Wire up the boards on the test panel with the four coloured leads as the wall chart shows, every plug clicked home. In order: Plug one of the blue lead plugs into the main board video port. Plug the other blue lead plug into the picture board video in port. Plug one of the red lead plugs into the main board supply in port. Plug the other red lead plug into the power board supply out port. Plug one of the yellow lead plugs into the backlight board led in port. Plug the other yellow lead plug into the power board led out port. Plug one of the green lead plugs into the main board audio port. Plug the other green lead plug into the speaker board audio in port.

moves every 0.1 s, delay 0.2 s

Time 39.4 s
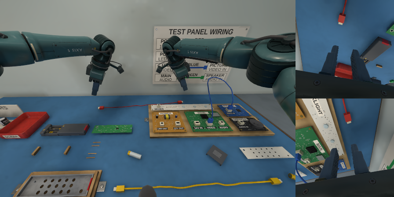C534 R548570373542591507492496600026e568516306 L438570359458591497516504401026e418512299 E500534

R500521503499497498500 L500521502498502502500
R500509501 L500509501
hold
L500500500
R500499500
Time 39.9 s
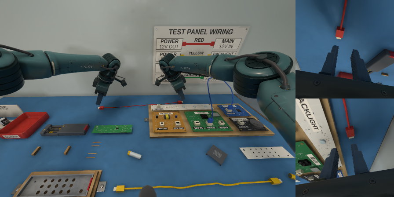C534 R549583375545589506488500599026e565524309 L438583361455589494512500401026e421520303 E500534

hold
hold
R500501504 L500502503
R499502507 L500504507
R498506510 L500508509
R498509510 L500511509500499500500
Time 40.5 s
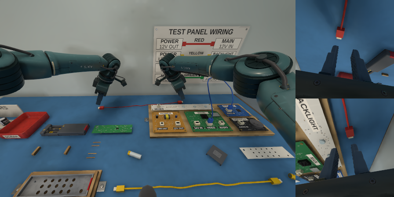C534 R549583375545589506488500599026e564525310 L438583362455589495512500401026e421520304 E500534

R499514506 L500515507
R500517502 L500518503
R500517500 L500517501
R500514500 L500515500
R500512500 L500511500
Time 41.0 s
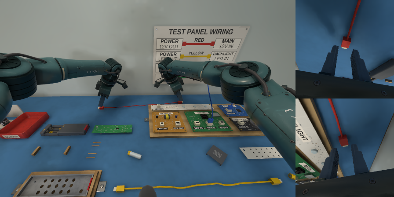C534 R548589379545589505488500599026e560530311 L438590365455589494513500401026e424525306 E500534

R500508500 L500508500
R500504500 L500504500
hold
R500500500 L500500500
R500500500500500500474 L500500500501500500474
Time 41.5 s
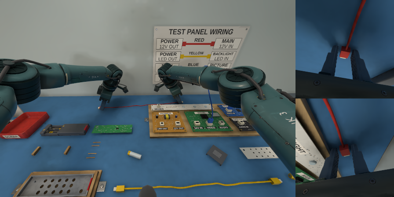C534 R548595379545589506488500599026e560533311 L438595365455589494513500401026e424528307 E500534

hold
L500500500500500500500
hold
hold
hold
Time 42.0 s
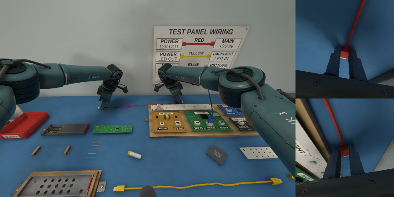C534 R548595379545589506488500599016e560533311 L438595365455589495513501401016e424527306 E500534

R499495500 L501495499
R499489499500501501500 L501488499501500499500
R498480498502502502500 L501479498502498498500
R497472497503503503500 L502471497502497497500
R496467497504505505500 L504465498505496496500
R495464497506508508500e511475493 L506463498507494494500
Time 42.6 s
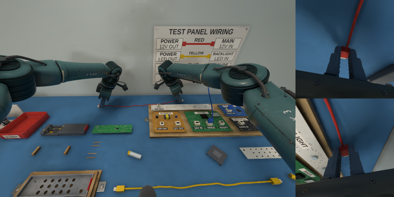C534 R547590378544590506489499599016e561530311 L438591365456590495514502401016e423525305 E500534

R494462496508509510500 L507461497508492492500
R493460496509510510500 L507459498510491491500
R492459497509511511500 L508459498510490491500
R492459497509511511500 L509459498510490491500
R491459497509511511500 L510458498511491490500
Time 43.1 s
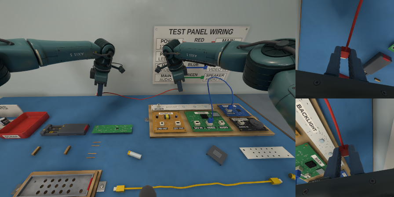C534 R544570377532594512505486599016e568517307 L442570364468595504527513405016e417515300 E500534

R491458497510511511500 L510458499511491490500
R490458497510511511500 L510458499510490490500
R491459497510511511500 L511460499510490491500
R494467495510511511500 L515467498511490491500e497485488
R498477493509511511500 L520477496511491490500
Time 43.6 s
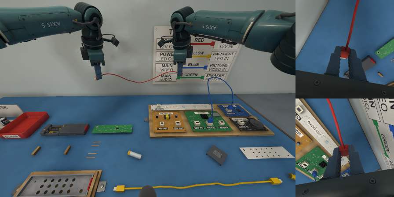C534 R540547375516596524530472591016e574506301 L447547363483597519547525415016e412506293 E500534

R503488492509511512500 L526487494511491490500
R506495491510510512500 L530495494511490491500
R509498489510510511500e533496482 L532498493510490490500
R509499489509511511500 L532498493510491490500
R509499489509511511500 L531499493511491490500
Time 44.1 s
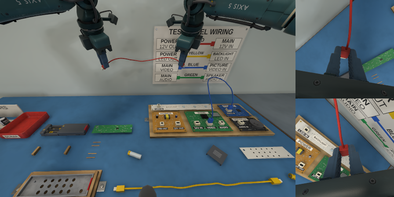C534 R539535371502592540554465577016e586501294 L459536361495593537566531432016e410501288 E500534

R509499489510511511500 L532499493511490490500
R509499489510511512500 L532499492511490490500
R509499489509511512500 L532498492511490490500
R510498489509510511500 L531498493510491490500e513489498
R510498489509510511500 L530498493510491491500e515489498
